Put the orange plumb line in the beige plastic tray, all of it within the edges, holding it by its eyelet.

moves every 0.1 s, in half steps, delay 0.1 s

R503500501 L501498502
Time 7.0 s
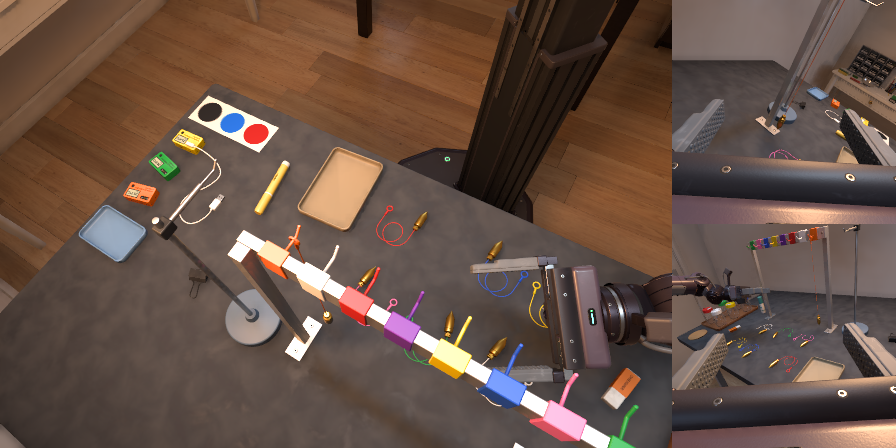C562 R487607417516507401402511485110e497543535 L529633285400507498496468595110e622594353

hold
R501498502 L503500501
hold
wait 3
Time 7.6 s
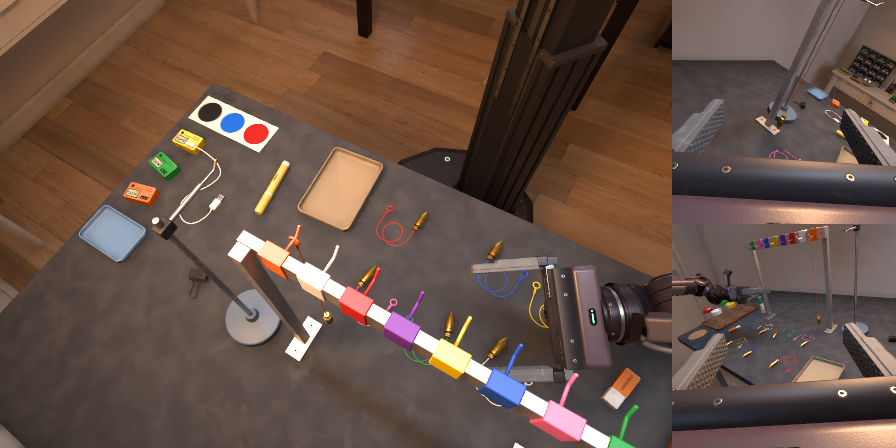C562 R487607417516507401402511485110e496543535 L529633285400507498496468595110e622594352

hold
hold
hold
hold
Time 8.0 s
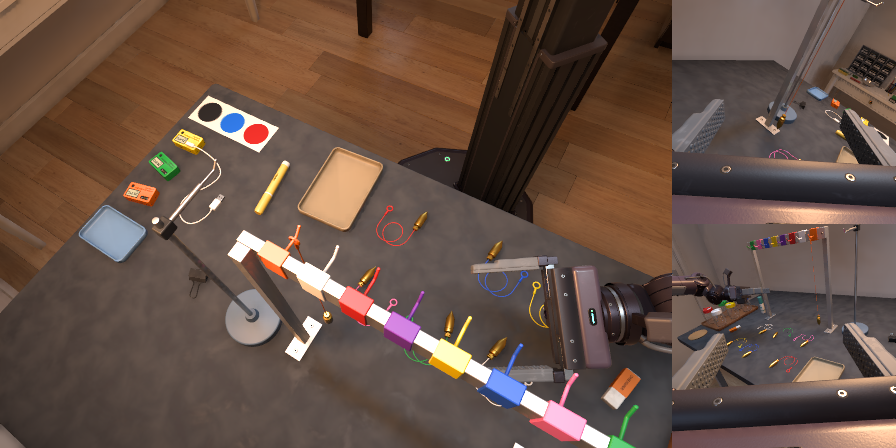C562 R487607417516507401402511485110e496543535 L529633285400507498496468595110e622594352

hold
hold
hold
hold
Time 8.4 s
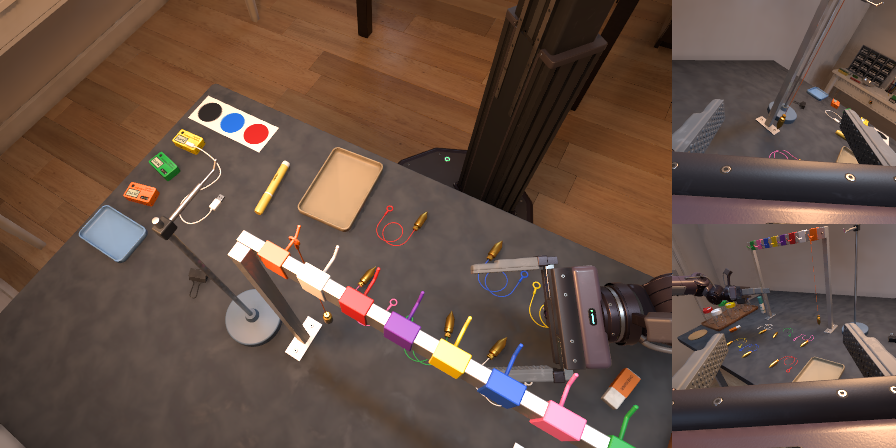C562 R487607417516507401402511485110e496543535 L529633285400507498496468595110e622594352

hold
hold
hold
hold
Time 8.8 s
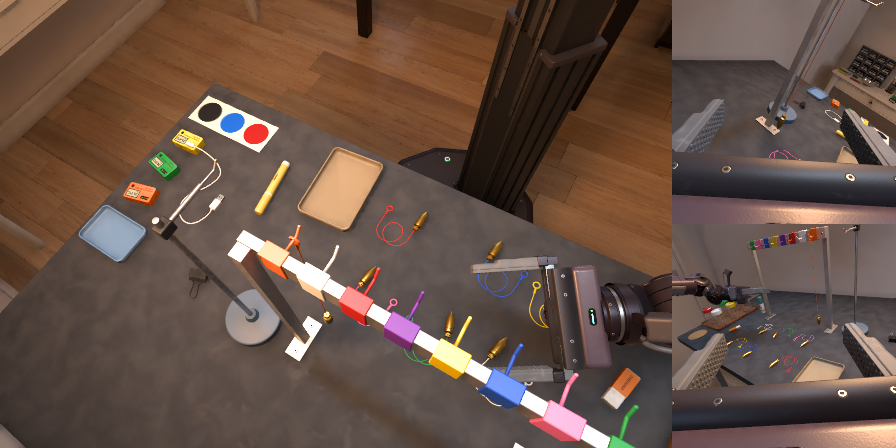C562 R487607417516507401402511485110e496543535 L529633285400507498496468595110e622594352

hold
hold
hold
hold
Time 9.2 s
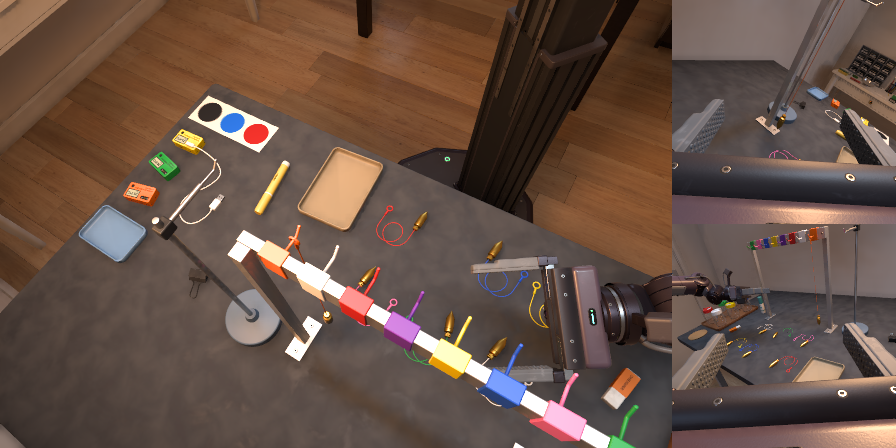C562 R487607417516507401402511485110e496543535 L529633285400507498496468595110e622594352

hold
hold
hold
hold
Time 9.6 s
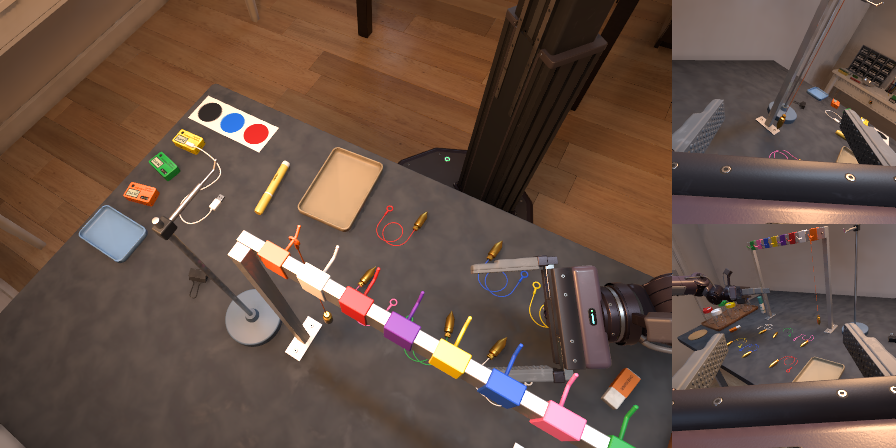C562 R487607417516507401402511485110e496543535 L529633285400507498496468595110e622594352

hold
hold
hold
hold
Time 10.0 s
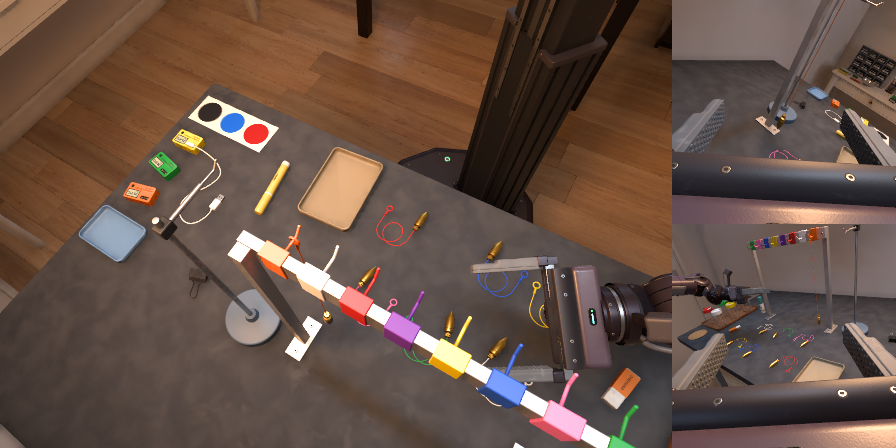C562 R487607417516507401402511485110e496543535 L529633285400507498496468595110e622594352

hold
hold
hold
hold
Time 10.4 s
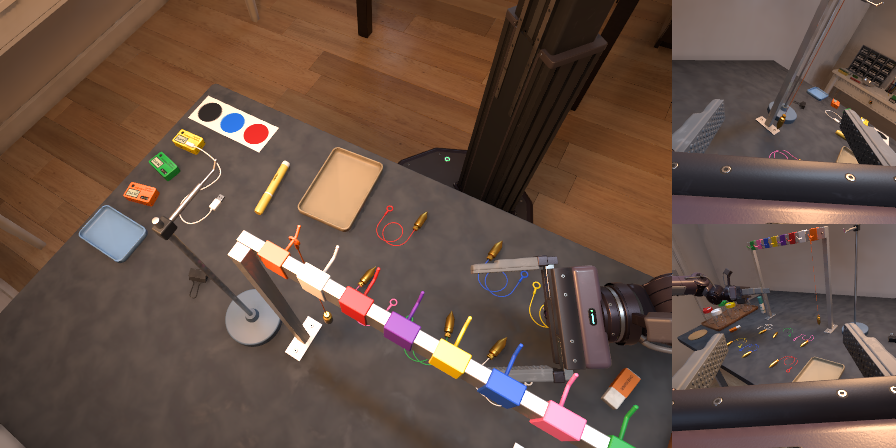C562 R487607417516507401402511485110e496543535 L529633285400507498496468595110e622594352

hold
hold
hold
hold
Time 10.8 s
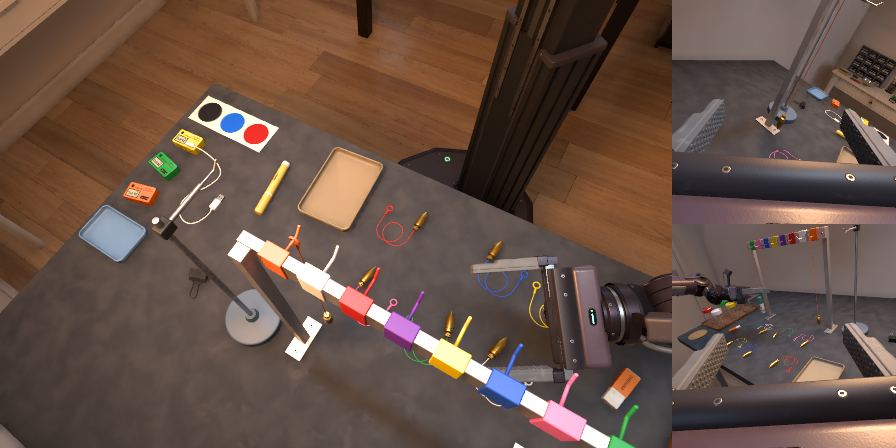C562 R487607417516507401402511485110e496543535 L529633285400507498496468595110e622594352

hold
hold
hold
hold
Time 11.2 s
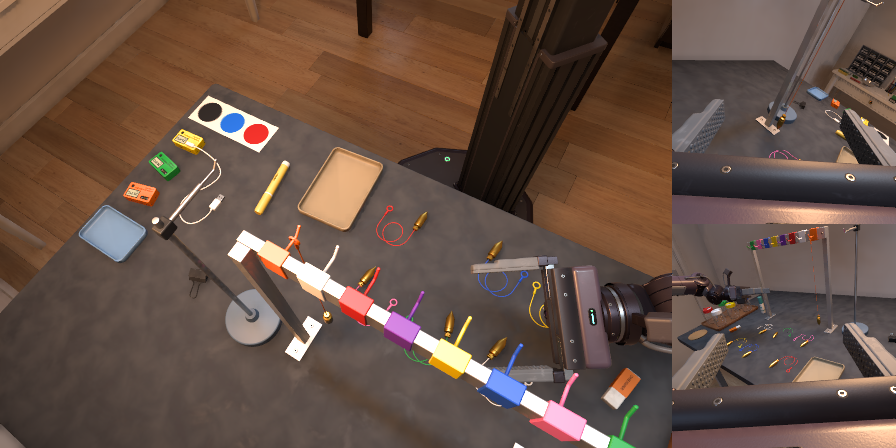C562 R487607417516507401402511485110e496543535 L529633285400507498496468595110e622594352

hold
hold
hold
hold
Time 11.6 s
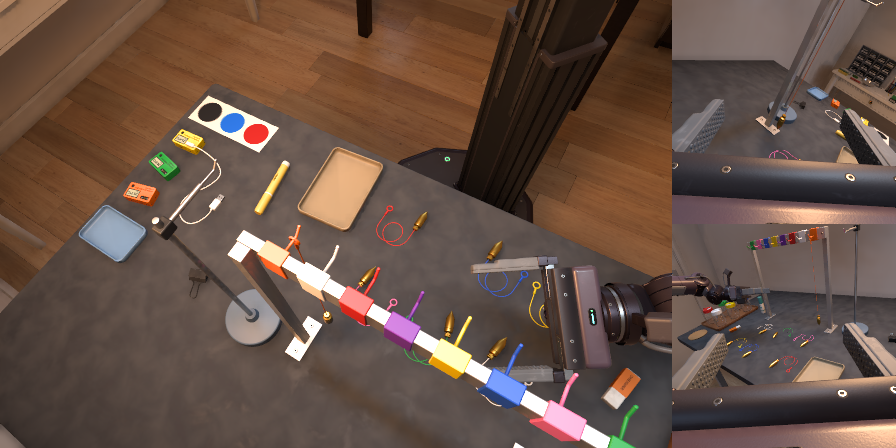C562 R487607417516507401402511485110e496543535 L529633285400507498496468595110e622594352

hold
hold
hold
hold
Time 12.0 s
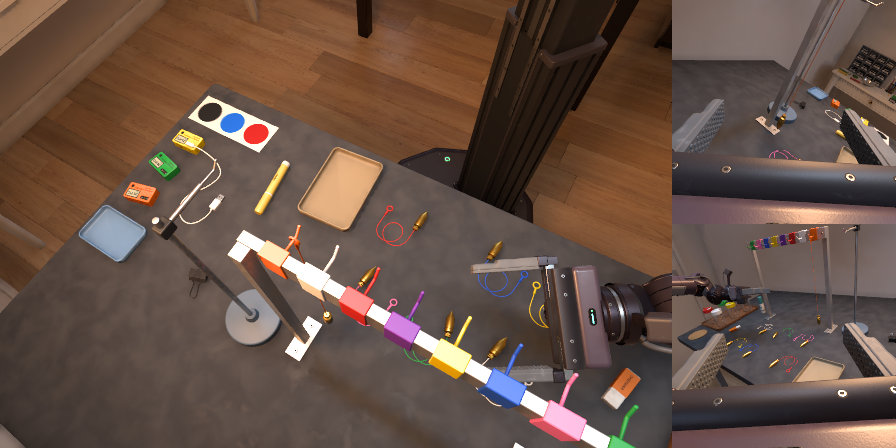C562 R487607417516507401402511485110e496543535 L529633285400507498496468595110e622594352

hold
hold
hold
hold
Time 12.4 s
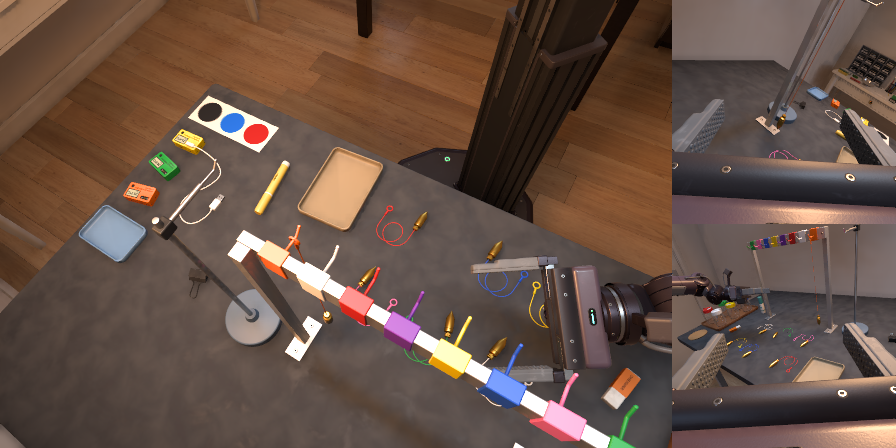C562 R487607417516507401402511485110e496543535 L529633285400507498496468595110e622594352

hold
hold
hold
hold
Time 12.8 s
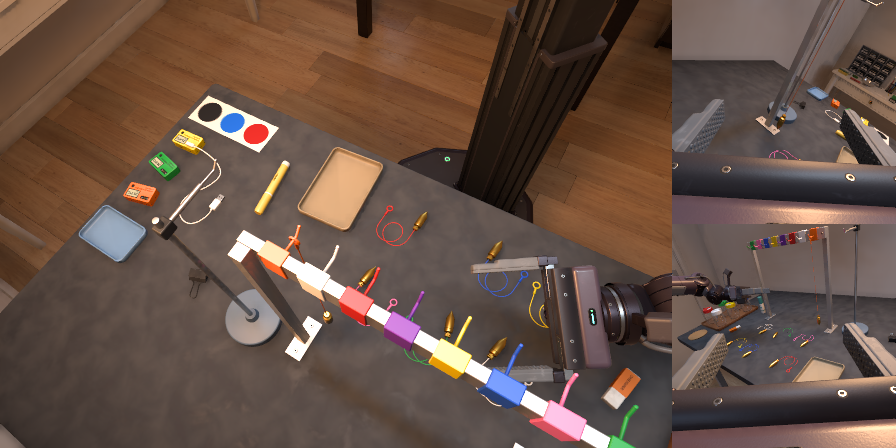C562 R487607417516507401402511485110e496543535 L529633285400507498496468595110e622594352

hold
hold
hold
hold
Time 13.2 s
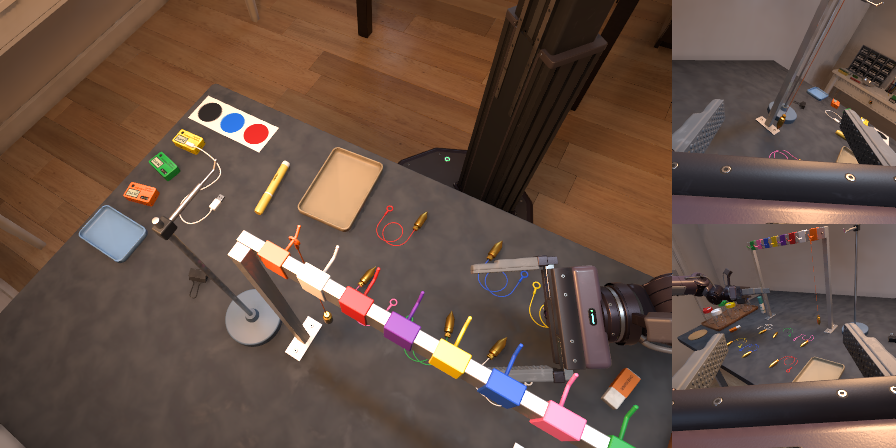C562 R487607417516507401402511485110e496543535 L529633285400507498496468595110e622594352

hold
hold
hold
hold
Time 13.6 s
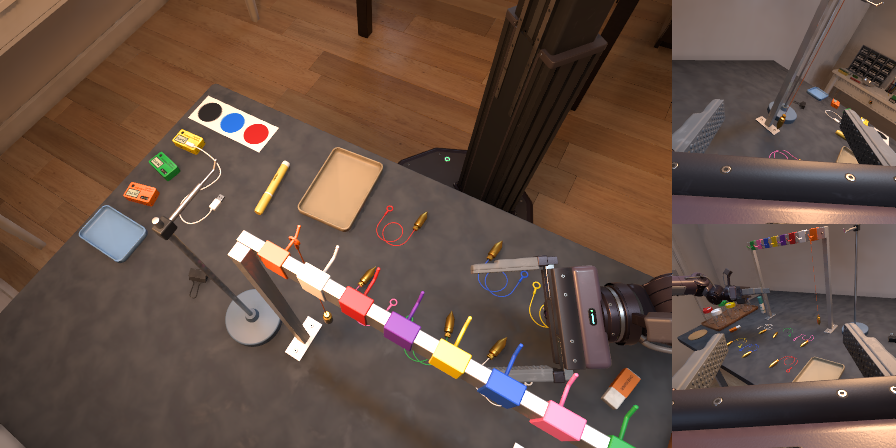C562 R487607417516507401402511485110e496543535 L529633285400507498496468595110e622594352

hold
hold
hold
hold
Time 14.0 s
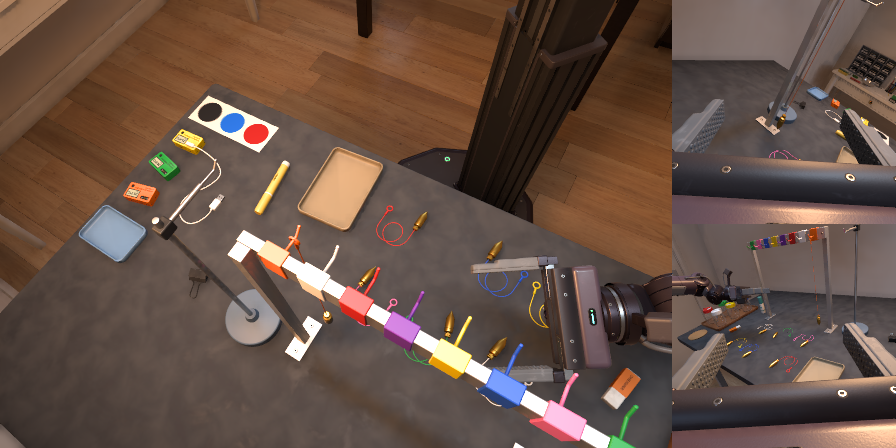C562 R487607417516507401402511485110e496543535 L529633285400507498496468595110e622594352

hold
hold
hold
hold
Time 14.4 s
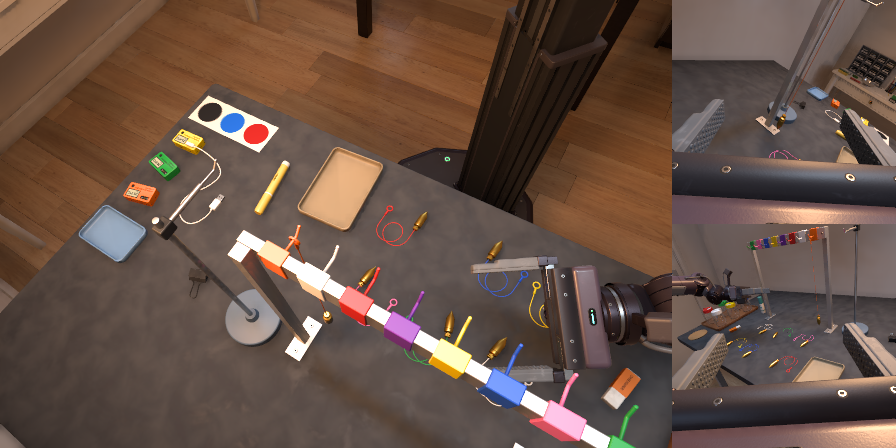C562 R487607417516507401402511485110e496543535 L529633285400507498496468595110e622594352

hold
hold
hold
hold
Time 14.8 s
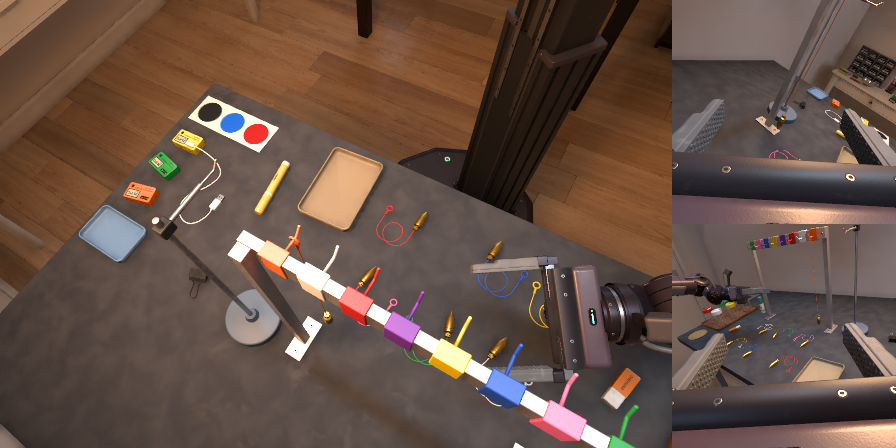C562 R487607417516507401402511485110e496543535 L529633285400507498496468595110e622594352

hold
hold
hold
hold
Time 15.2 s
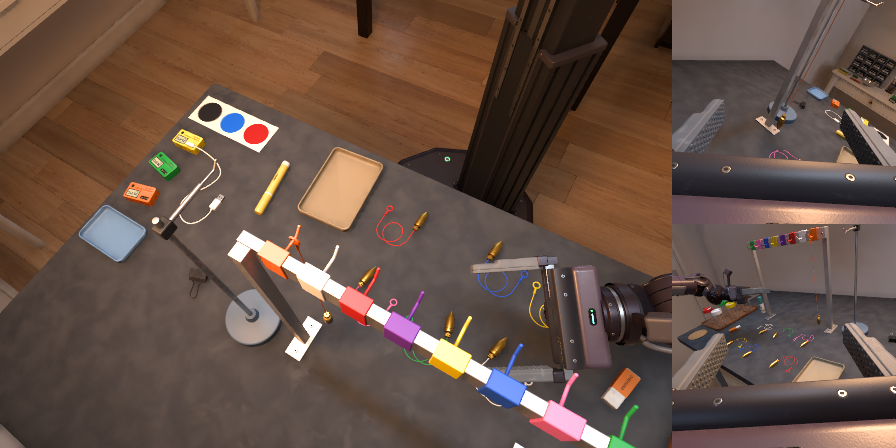C562 R487607417516507401402511485110e496543535 L529633285400507498496468595110e622594352

hold
hold
hold
hold
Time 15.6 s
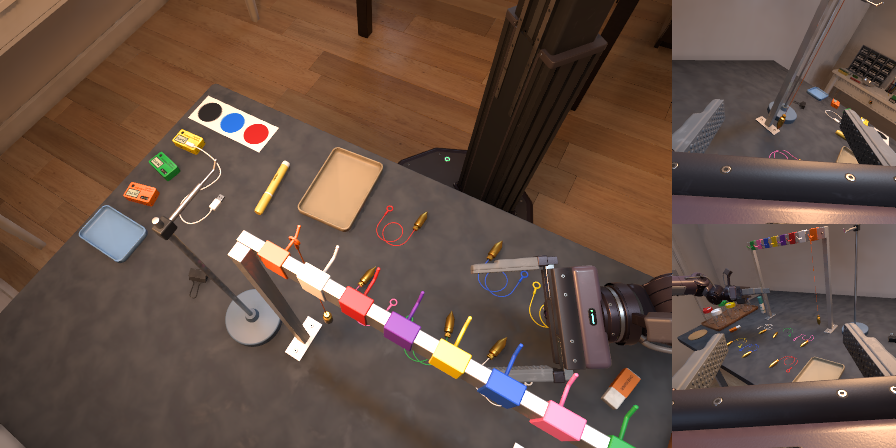C562 R487607417516507401402511485110e496543535 L529633285400507498496468595110e622594352

hold
hold
hold
hold
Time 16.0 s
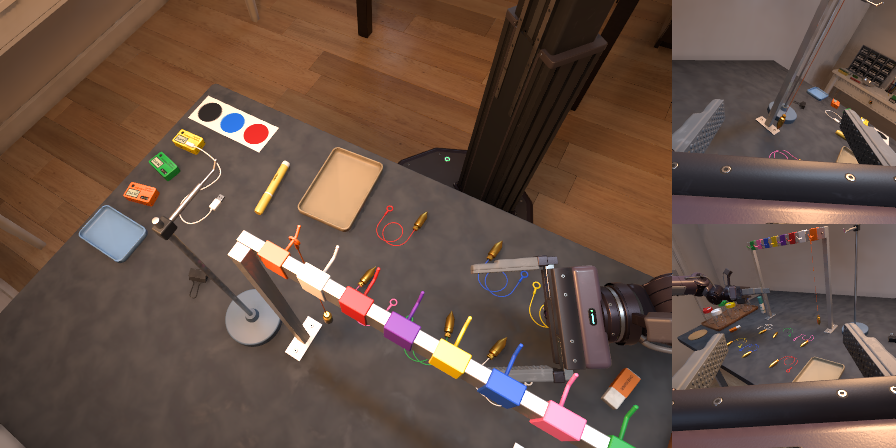C562 R487607417516507401402511485110e496543535 L529633285400507498496468595110e622594352

hold
hold
hold
hold
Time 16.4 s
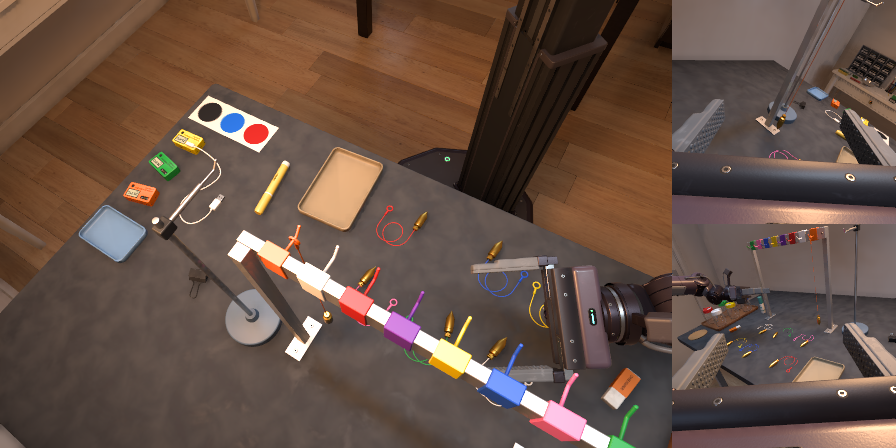C562 R487607417516507401402511485110e496543535 L529633285400507498496468595110e622594352

hold
hold
hold
hold
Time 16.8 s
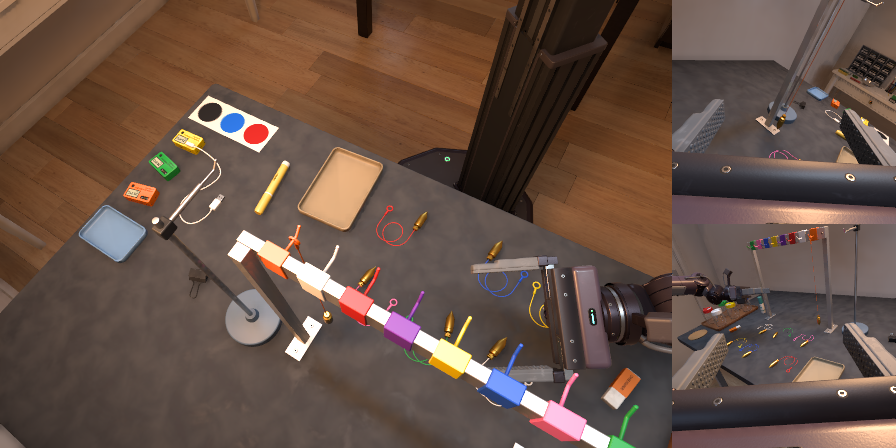C562 R487607417516507401402511485110e496543535 L529633285400507498496468595110e622594352

hold
hold
hold
hold
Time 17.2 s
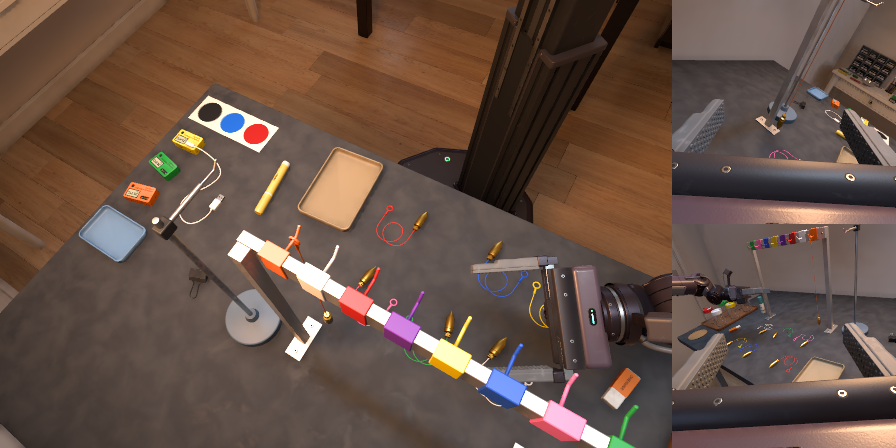C562 R487607417516507401402511485110e496543535 L529633285400507498496468595110e622594352

hold
hold
hold
hold
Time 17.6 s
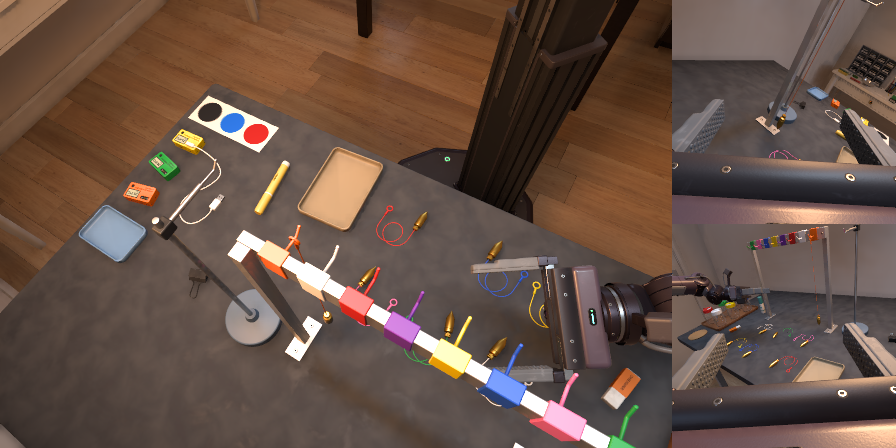C562 R487607417516507401402511485110e496543535 L529633285400507498496468595110e622594352

hold
hold
hold
hold
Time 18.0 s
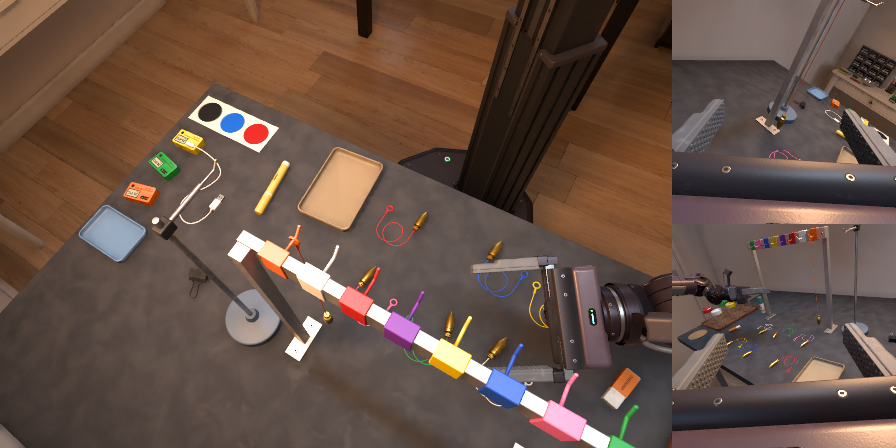C562 R487607417516507401402511485110e496543535 L529633285400507498496468595110e622594352

hold
hold
hold
hold
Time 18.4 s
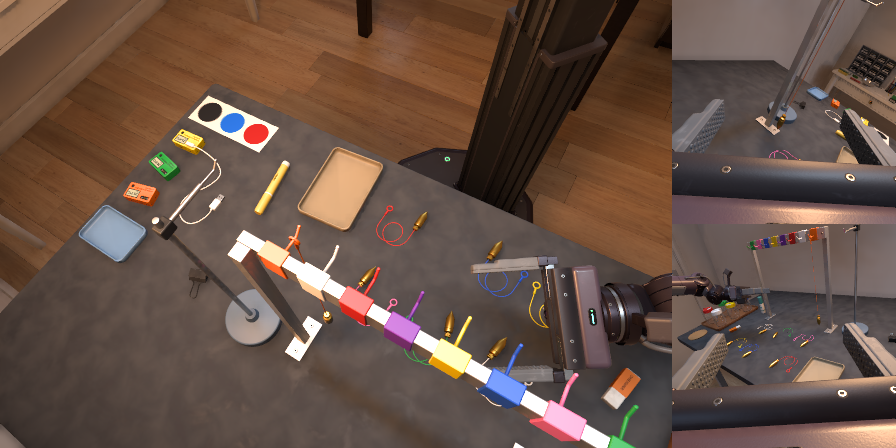C562 R487607417516507401402511485110e496543535 L529633285400507498496468595110e622594352

hold
hold
hold
hold
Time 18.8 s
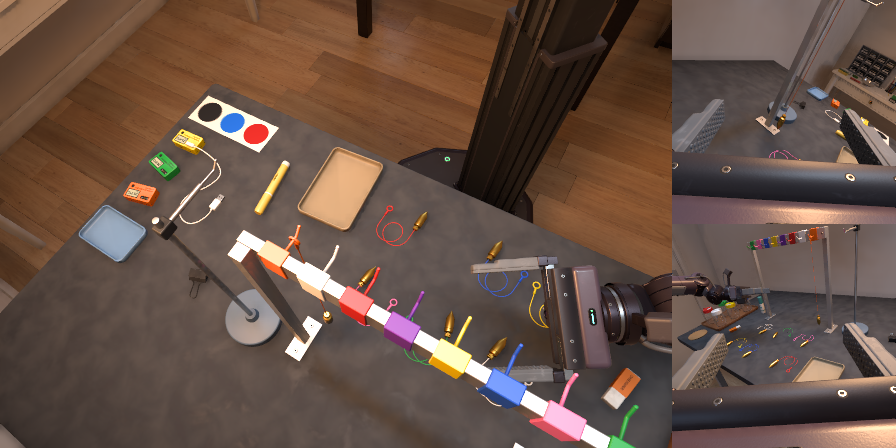C562 R487607417516507401402511485110e496543535 L529633285400507498496468595110e622594352

hold
hold
hold
hold
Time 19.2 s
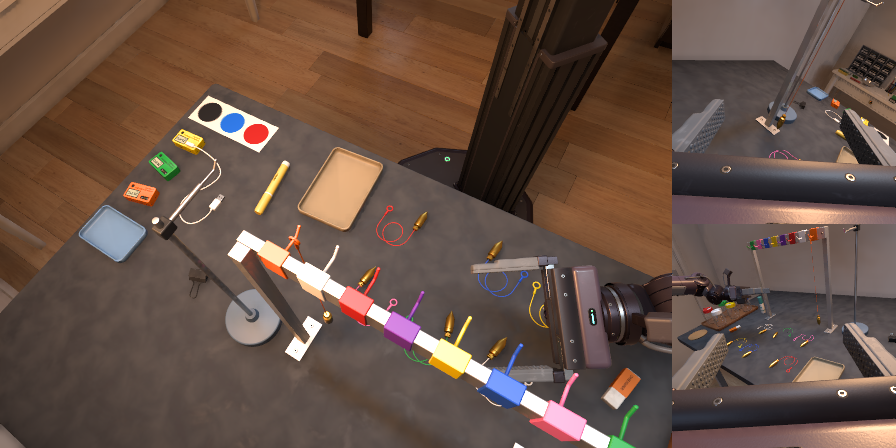C562 R487607417516507401402511485110e496543535 L529633285400507498496468595110e622594352

hold
hold
hold
hold
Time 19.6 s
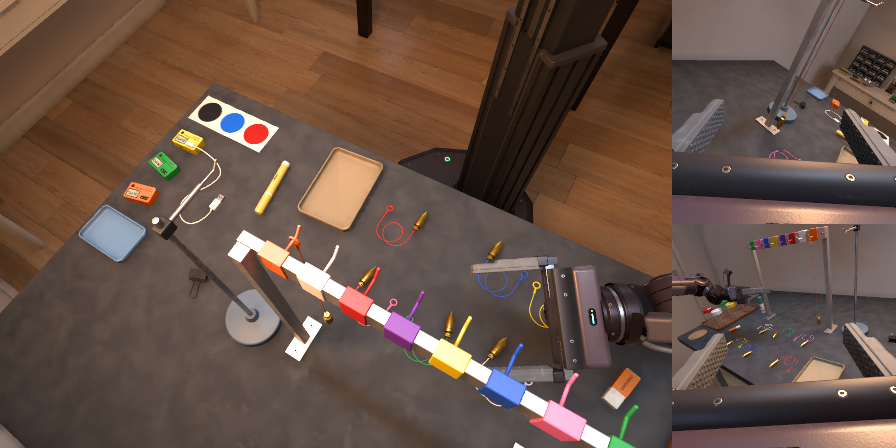C562 R487607417516507401402511485110e496543535 L529633285400507498496468595110e622594352

hold
hold
hold
hold
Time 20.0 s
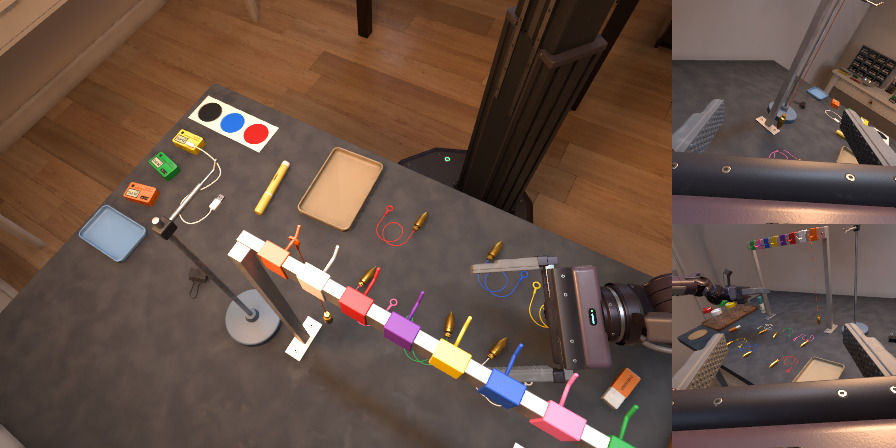C562 R487607417516507401402511485110e496543535 L529633285400507498496468595110e622594352

hold
hold
hold
hold
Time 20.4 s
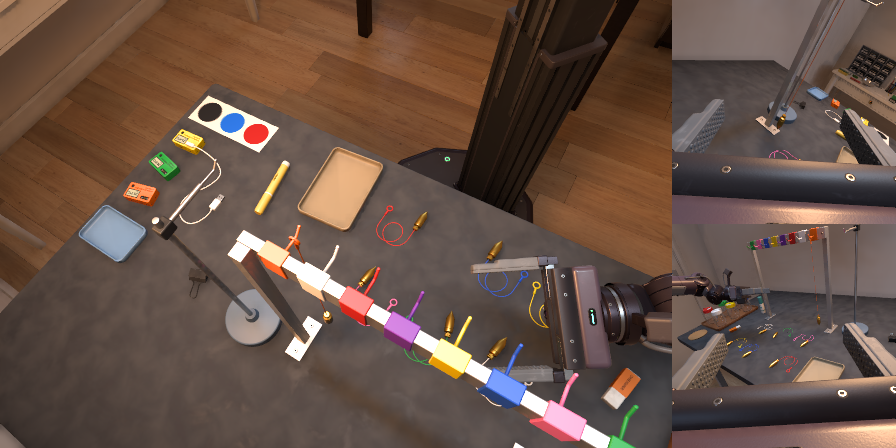C562 R487607417516507401402511485110e496543535 L529633285400507498496468595110e622594352

hold
hold
hold
hold
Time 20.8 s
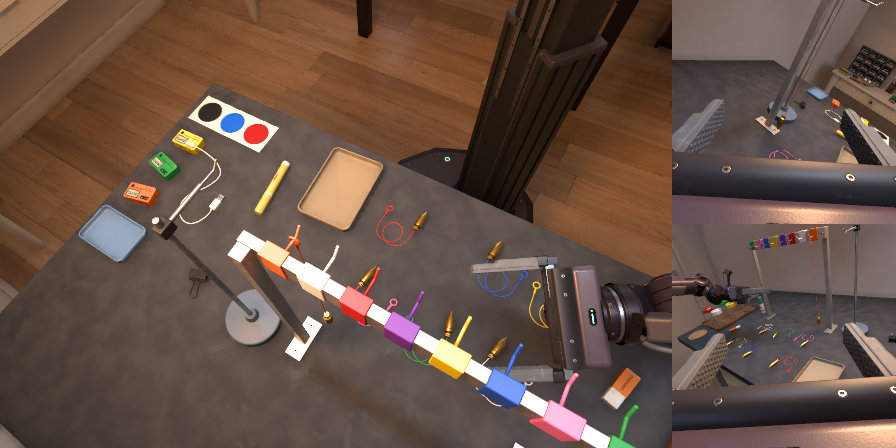C562 R487607417516507401402511485110e496543535 L529633285400507498496468595110e622594352

hold
hold
hold
hold
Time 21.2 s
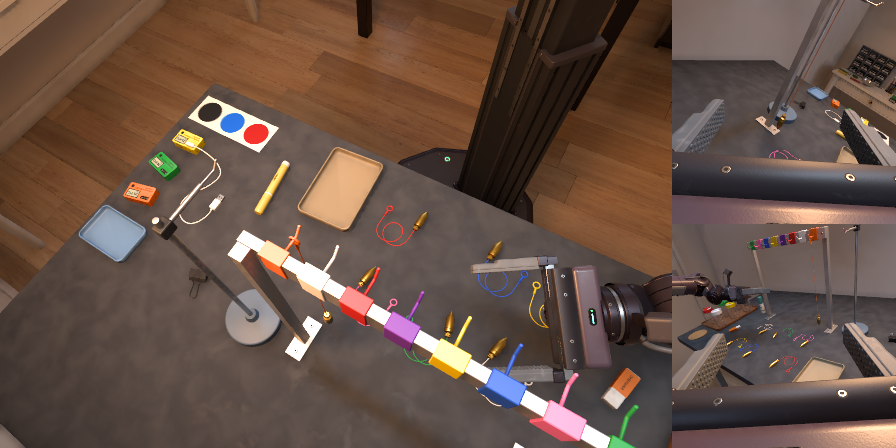C562 R487607417516507401402511485110e496543535 L529633285400507498496468595110e622594352

hold
hold
hold
hold
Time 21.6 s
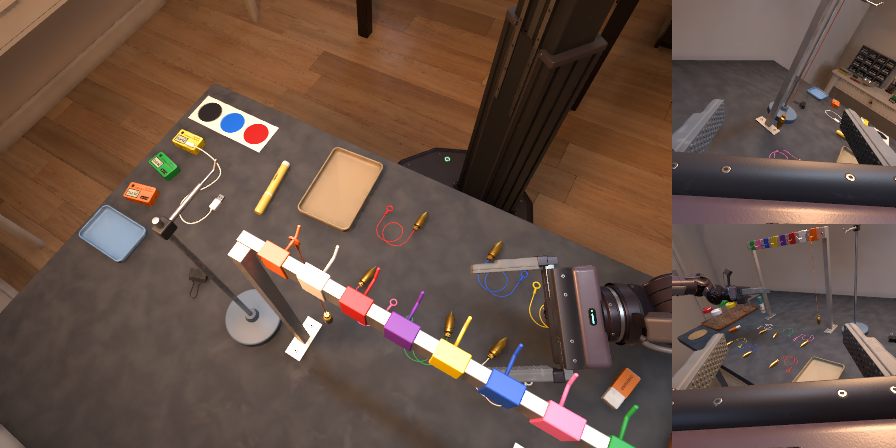C562 R487607417516507401402511485110e496543535 L529633285400507498496468595110e622594352

hold
hold
hold
hold
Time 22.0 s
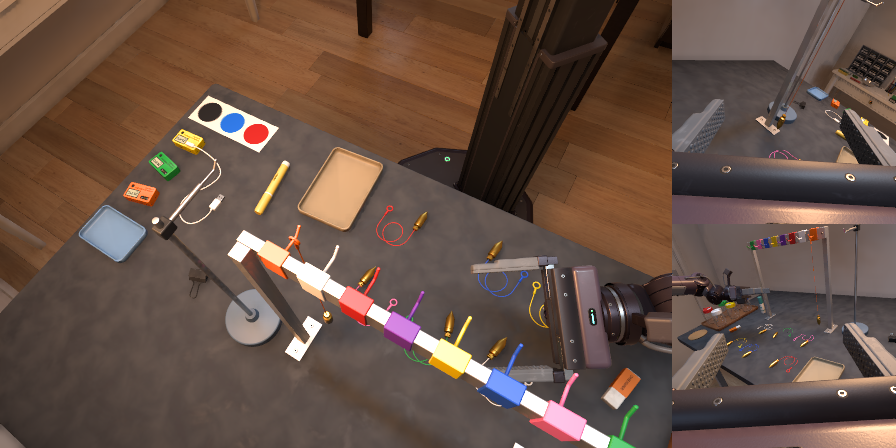C562 R487607417516507401402511485110e496543535 L529633285400507498496468595110e622594352

hold
hold
hold
hold
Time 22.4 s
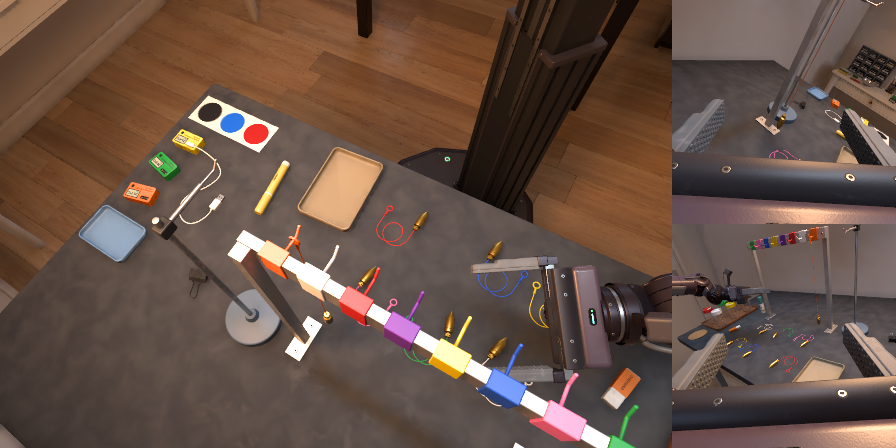C562 R487607417516507401402511485110e496543535 L529633285400507498496468595110e622594352

hold
hold
hold
hold
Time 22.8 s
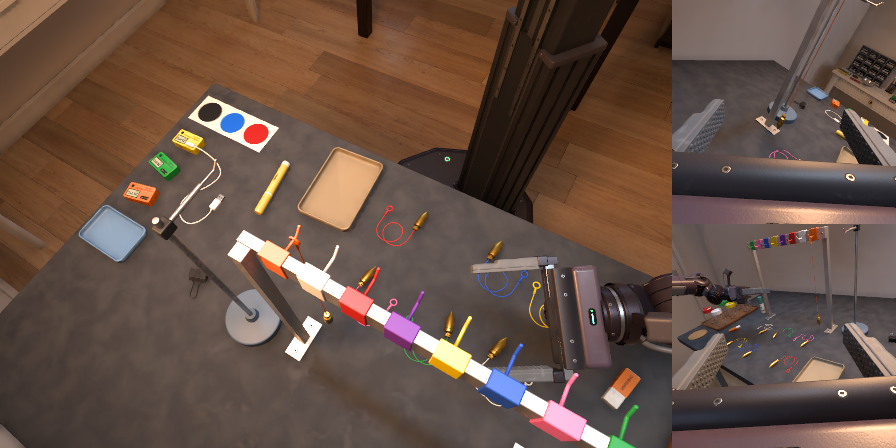C562 R487607417516507401402511485110e496543535 L529633285400507498496468595110e622594352

hold
hold
hold
hold
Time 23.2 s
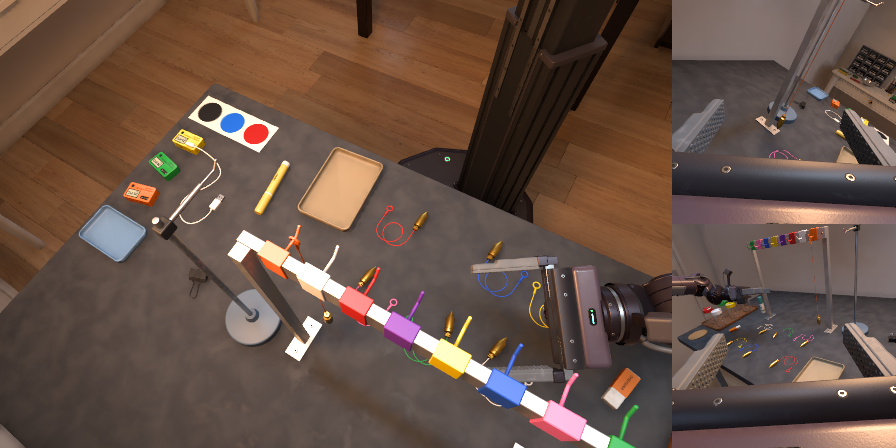C562 R487607417516507401402511485110e496543535 L529633285400507498496468595110e622594352

hold
hold
hold
hold
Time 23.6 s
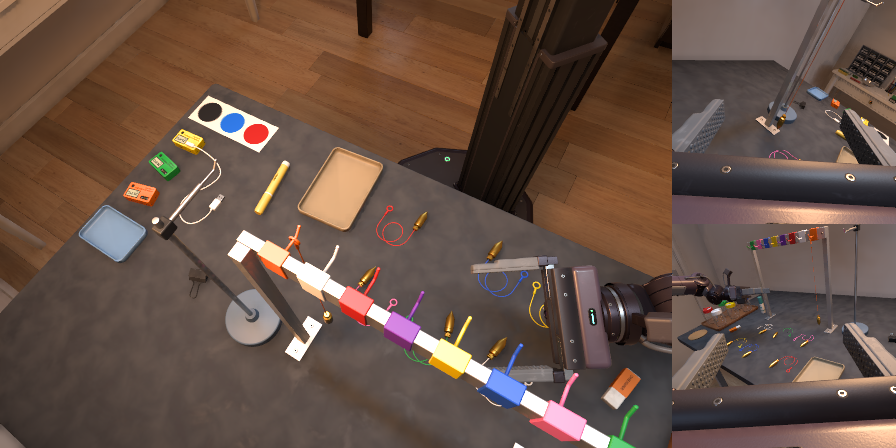C562 R487607417516507401402511485110e496543535 L529633285400507498496468595110e622594352

hold
hold
hold
hold
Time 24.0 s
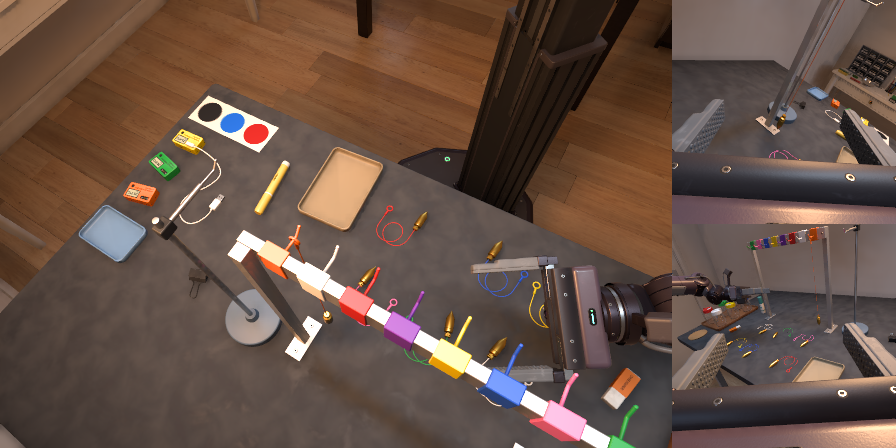C562 R487607417516507401402511485110e496543535 L529633285400507498496468595110e622594352

hold
hold
hold
hold
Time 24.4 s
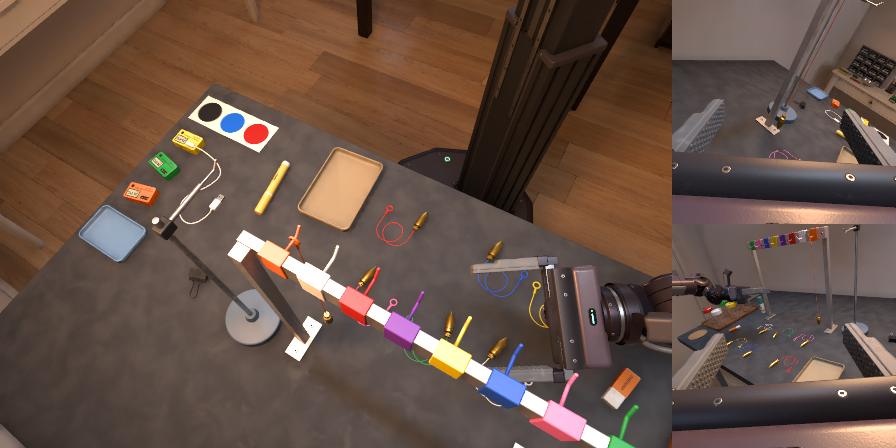C562 R487607417516507401402511485110e496543535 L529633285400507498496468595110e622594352

hold
hold
hold
hold
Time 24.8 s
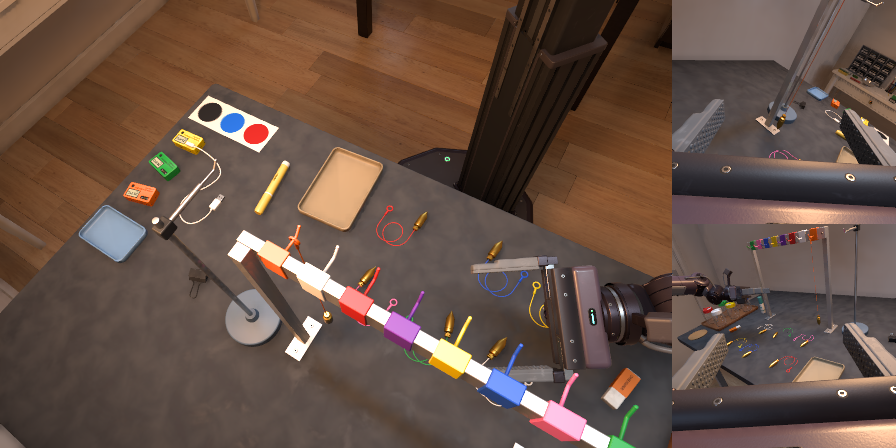C562 R487607417516507401402511485110e496543535 L529633285400507498496468595110e622594352

hold
hold
hold
hold
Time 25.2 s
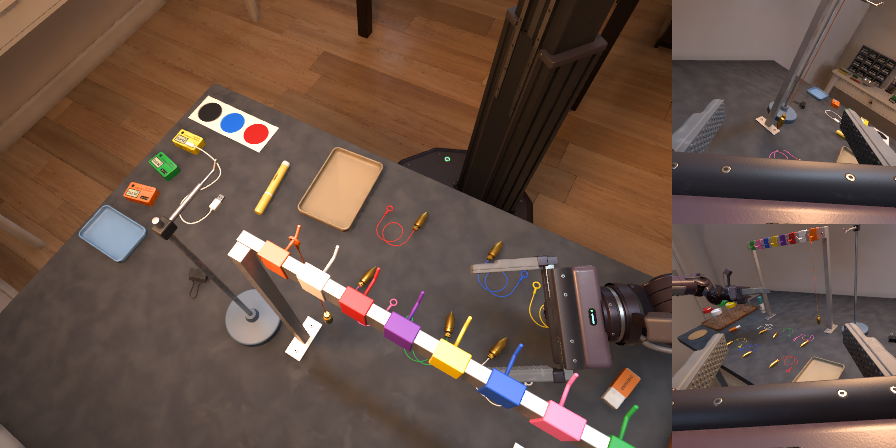C562 R487607417516507401402511485110e496543535 L529633285400507498496468595110e622594352

hold
hold
hold
hold
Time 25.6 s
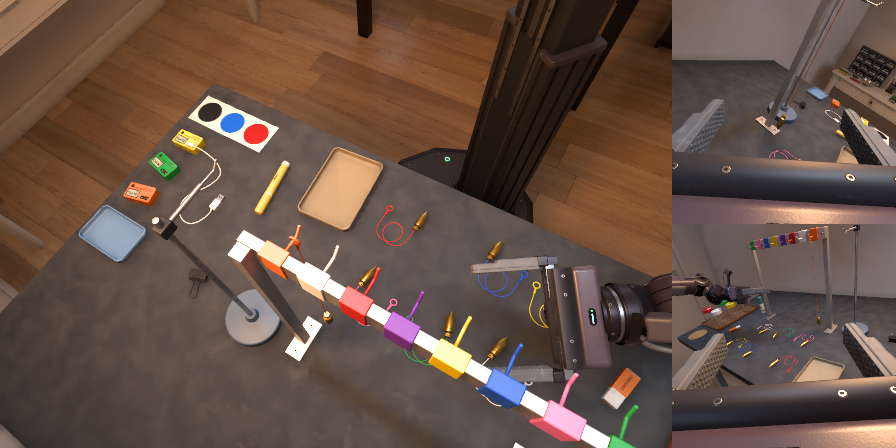C562 R487607417516507401402511485110e496543535 L529633285400507498496468595110e622594352

hold
hold
hold
hold
